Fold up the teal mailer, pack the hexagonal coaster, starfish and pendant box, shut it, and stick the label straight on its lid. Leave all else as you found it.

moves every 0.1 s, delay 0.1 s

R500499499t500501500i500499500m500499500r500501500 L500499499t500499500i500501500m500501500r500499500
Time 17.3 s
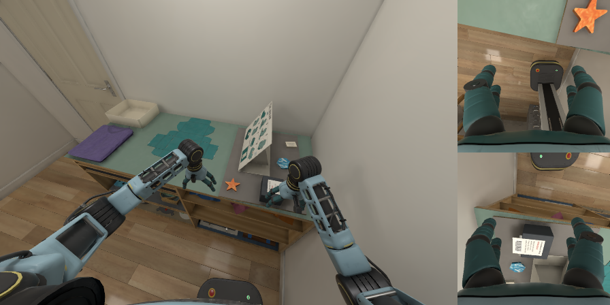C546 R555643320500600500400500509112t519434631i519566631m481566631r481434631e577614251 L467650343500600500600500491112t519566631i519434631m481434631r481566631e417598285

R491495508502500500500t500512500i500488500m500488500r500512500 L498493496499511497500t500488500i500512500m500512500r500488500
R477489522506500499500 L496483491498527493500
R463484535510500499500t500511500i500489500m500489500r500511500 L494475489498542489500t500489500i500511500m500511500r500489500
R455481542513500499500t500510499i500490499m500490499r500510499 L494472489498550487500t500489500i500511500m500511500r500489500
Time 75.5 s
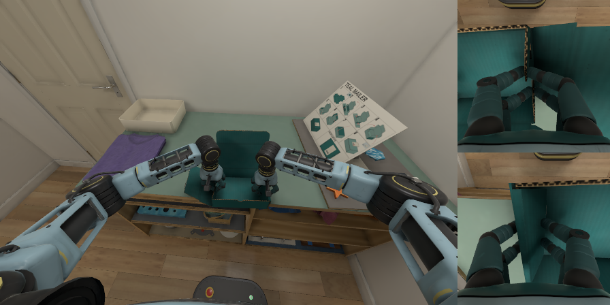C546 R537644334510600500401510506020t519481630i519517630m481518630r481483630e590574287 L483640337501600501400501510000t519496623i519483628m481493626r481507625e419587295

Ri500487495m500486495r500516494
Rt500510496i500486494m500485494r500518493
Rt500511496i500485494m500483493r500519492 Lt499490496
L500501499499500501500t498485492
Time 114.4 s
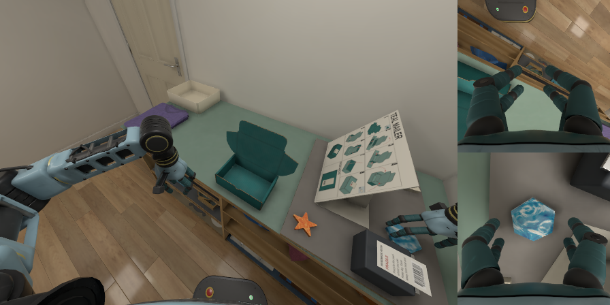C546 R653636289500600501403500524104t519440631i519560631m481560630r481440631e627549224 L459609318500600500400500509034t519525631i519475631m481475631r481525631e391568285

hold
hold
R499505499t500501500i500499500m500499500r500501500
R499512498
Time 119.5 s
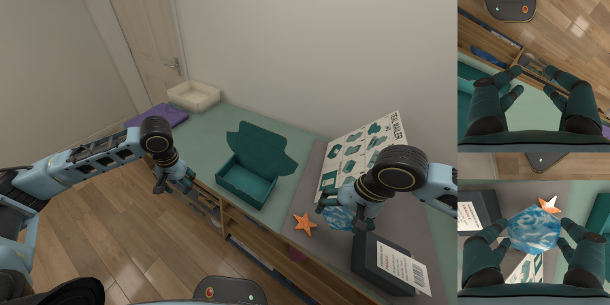C546 R576610296501600499418501557078t519453631i519548631m481547631r481453631e627554236 L459610318499600500400499509034t519525631i519475631m481475631r481525631e391568285

R436511546e464536579
R436512547e457529573
R437513547e452522566
R438514547
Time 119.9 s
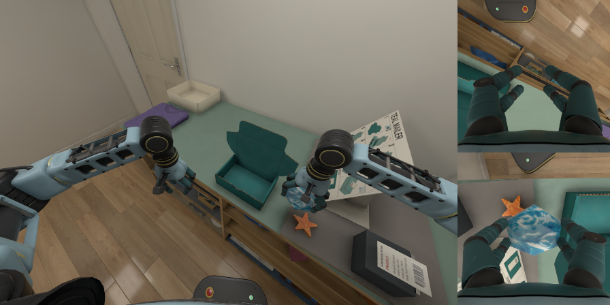C546 R556614312500600499419501558078t519453631i519548631m481547631r481453631e617568263 L459610317499600500400499509034t519525631i519475631m481475631r481525631e391568284

R438514547
R439514546
R439515545
R440516544
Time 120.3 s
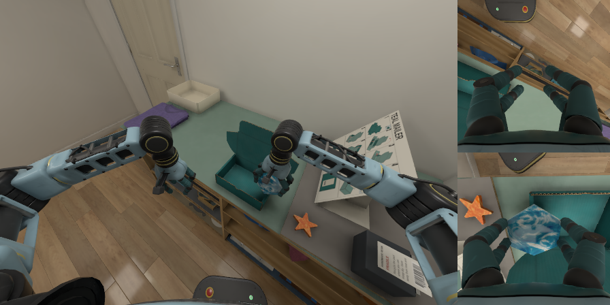C546 R535619328500600499419501558078t519453631i519548631m481547631r481453631e599573282 L459610317499600500400500509034t519525631i519475631m481475631r481525631e391568284

R442517544
R444520545
R455518537502499500500
R473512523
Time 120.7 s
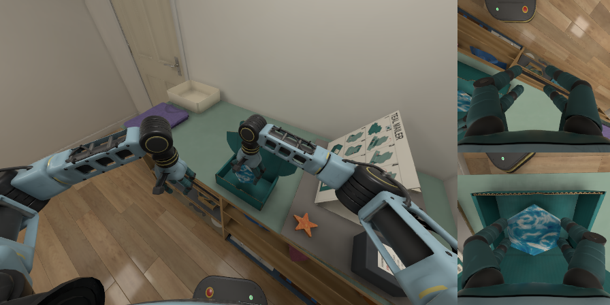C546 R516625343501600498419501558078t519453631i519548631m481547631r481453631e576574292 L459610317500600500400500509034t519525631i519475631m481475631r481525631e391568284

hold
hold
hold
R502499499501500501500
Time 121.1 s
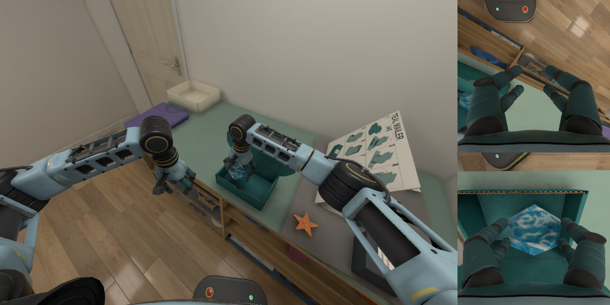C546 R511627347501600499418501558078t519453631i519548631m481547631r481453631e567573294 L459610317500600500400500509034t519525631i519475631m481475631r481525631e392568284

hold
R500499499
hold
hold
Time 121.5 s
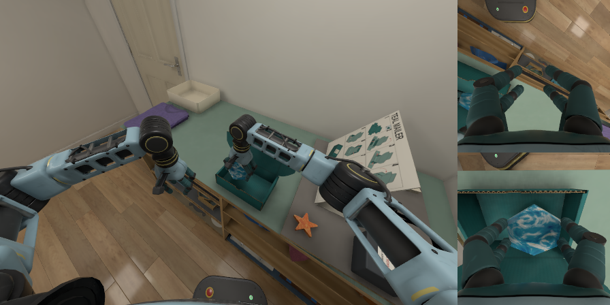C546 R511627347500600500418500558078t519453631i519548631m481547631r481453631e567574294 L459610317500600500400500509034t519525631i519475631m481475631r481525631e391568284

R502499499
R503500499
hold
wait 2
R503513500
